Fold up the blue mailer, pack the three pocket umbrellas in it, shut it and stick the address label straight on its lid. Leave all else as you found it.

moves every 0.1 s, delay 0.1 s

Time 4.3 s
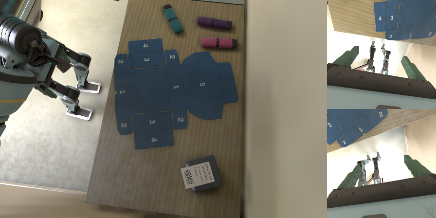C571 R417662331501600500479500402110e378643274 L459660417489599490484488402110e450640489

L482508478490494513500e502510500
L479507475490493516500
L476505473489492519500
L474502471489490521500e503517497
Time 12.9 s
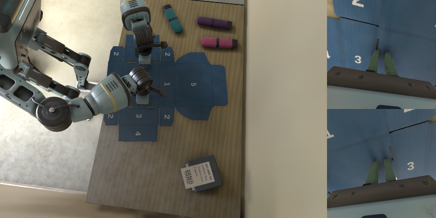C571 R475745344502600499493500400016e410675303 L477745391500600500494500400016e448684462

R473510513501505502500e493502491 L485509511501506501500
R480510510501503502500 L489509509501504501500
R488510505500501502500
R494500502 L498499502
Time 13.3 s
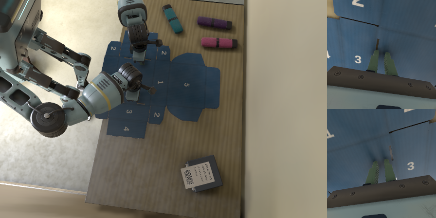C571 R467745348502600500486500401016e408675300 L473745394500600500486500401016e449684466

R496486501500500502484 L499485502501500501484e503490503
R505480488500500501500 L508479509e505486508
R513484470 L520484521e504488515
R517493460 L527494529e502493519
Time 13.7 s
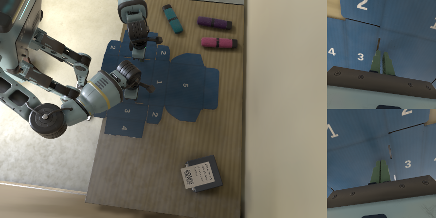C571 R467740345500600500486500401000e407672298 L475740397500600500486500401000e450680470

R520494458 L529495529
R519495457 L528495529
R518494457 L528494530
R518494458 L528495530
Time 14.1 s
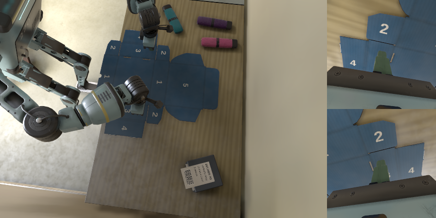C571 R476737326500600500486500401000e406670295 L487737410499600500486500401000e451678477

R519495459 L528495529
R513497471 L520496521
R505498488 L508499509
hold
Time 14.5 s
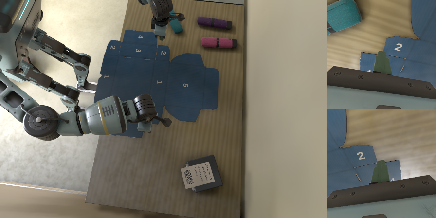C571 R482735312500600500486500401000e407669297 L497735420499600500486500401000e451676480

hold
hold
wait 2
L500501499
hold
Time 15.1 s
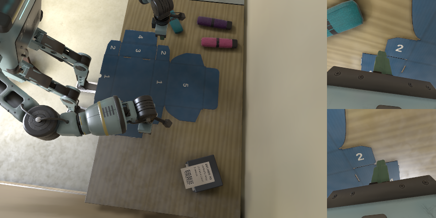C571 R482735312500600500486500401000e407669297 L497735420500600500486500401000e451677480

hold
hold
R503515501 L500514502
R506529502500499500500e508511513 L501528504e497510500
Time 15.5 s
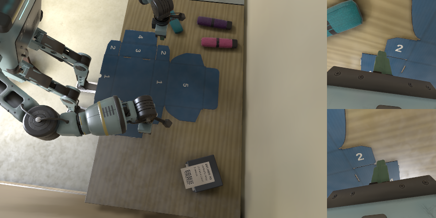C571 R482737312500600500486500401000e407671298 L497737420500600500486500401000e451678480

R505531503 L501531503500499500500e497511498
R502522501 L500522501
R499512500 L499512500
hold
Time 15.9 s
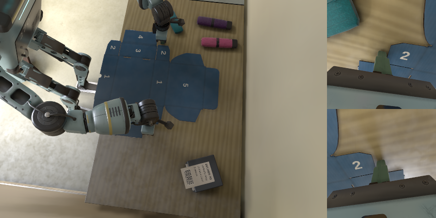C571 R484746313501600500487500401000e409674301 L497746421500600500487500401000e450681479

hold
R500504505 L498505494
R501502509 L498503490
R501502512 L498502488
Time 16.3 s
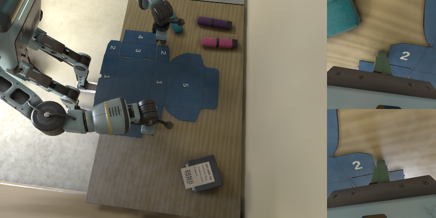C571 R484746314500600499487499401000e409674302 L497746420500600501487501401000e450681478

R501501508 L498502491
R501501506
L499502494
hold
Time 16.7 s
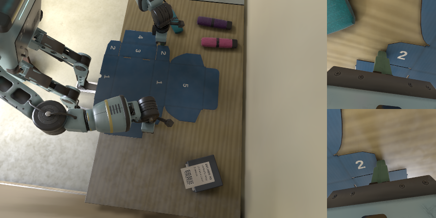C571 R484746314500600498486498401000e410674302 L497746419500600502488502401000e450681477

hold
R501496506 L499497494
R501489507 L499490493
R502479511 L498479489
R502472516 L497471485
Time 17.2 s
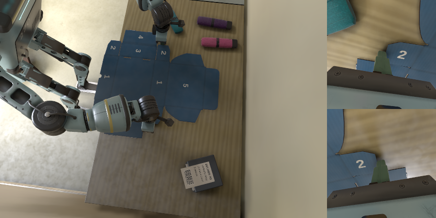C571 R484742315500600498486498401000e410672301 L497742418500600502488502401000e450679477

R503469522 L496469478
R503474524 L496474476
R501494506 L498493494e501495501
R498517484 L501516516e498505517
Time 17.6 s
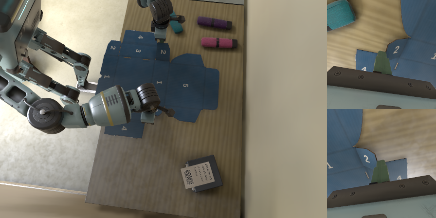C571 R485731320500600499487499401000e410668301 L496732414500600501488501401000e452674474

R497533479 L502533521e496514517
R498536487 L502536512
R500524499502500499500 L500524500498500499500
R501507507504500497500e497502497 L499507492495500498500
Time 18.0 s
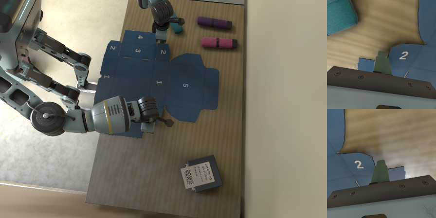C571 R484745314500600501487501401000e409674301 L497745419500600500487500401000e450681478

R501494509506501495500e493496489 L499494491493500497500
R500489508507501494500 L498489493491500496500
R500487508508500494500 L498486493490500496500
R502486509509500494500 L499486492490500496500
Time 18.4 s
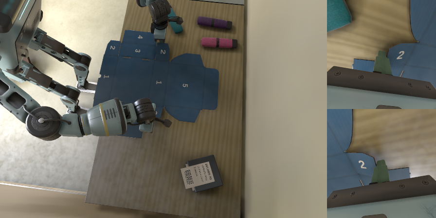C571 R484741317509599510486511402000e405673295 L497741416506599487487488402000e449681484

R502486511509501494500 L499486489491499496500
R502485515509501493500 L498485485490498496500
R502485517509501493500 L498484482489499496500
R502486518509502493500 L498486482490499496500
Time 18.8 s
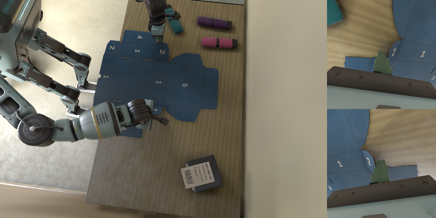C571 R485734323519595523487526404000e401673291 L496734410512595473488474404000e448681489

R503490520509502493500 L498491480490498496500
R503495523509502493500 L497496478490498496500e498505501
R503498523509502494500 L497498477490498496500e498505500
R503500524508502494500 L497499475490498496500
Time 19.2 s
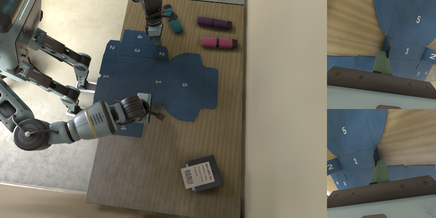C571 R486731333529589534487539409000e398676289 L495731401519590459488461409000e447683489

R504507530508502494500 L495506469490498496500
R504515535508502494500e501513506 L495514465491498496500
R504519531506501496500 L496519469494499498500
R503519524 L497519477
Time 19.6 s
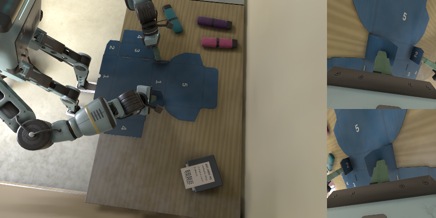C571 R488736346537583543488550414000e398681291 L493736387524583449489451414000e446690483

R502519516500500500500 L498519485
R501519509 L499519491
R500514504 L499514496
R499505500499500501500 L499506500501500500500
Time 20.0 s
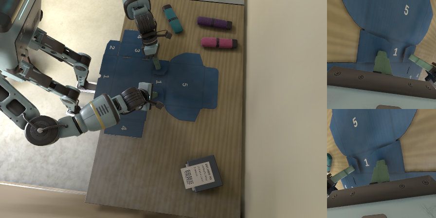C571 R489742350538582543488550414000e400684294 L493742383524582449488450414000e445693479

R499493495494498505500 L500494505508501503500
R498480487488496509500 L501480513514503506500
R498472476485496511500 L503473524517504507500e514467494
R494475469486497511500 L501475532517504507500
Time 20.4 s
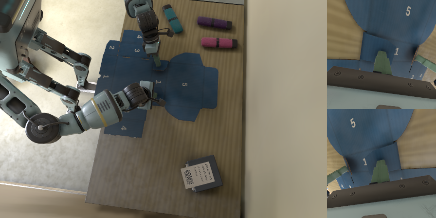C571 R488735345526591531488535407000e404677295 L493735388517591463488464407000e449685476

R483484465490498508500e495480488 L493484539512502506500
R470493465495499506500e480486475 L481493541506501505500
R459499472497499505500 L469500537504501504500
R453502480498499504500 L460502530503501503500
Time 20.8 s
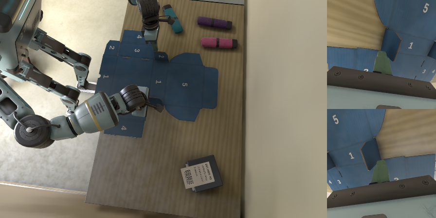C571 R476731331516596522487524404000e397671287 L486731405509596474487475404000e449680488

R451504486498499504500 L456504526503501503500
R449504488498499504500 L454505524503500504500
R448505489498500505500 L452505524503500504500e490501526
R448505489498500505500 L452505524504501504500e490500525
